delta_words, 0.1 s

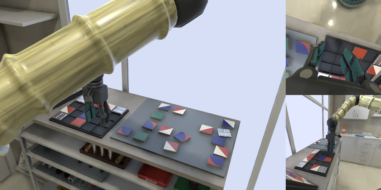R -174 566 802, -1 100 0, -90 -1 44, 57. Camera 630, 0 50 87, 100 -1 0

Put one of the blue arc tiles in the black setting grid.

R right 59 near 25 tipaway 0
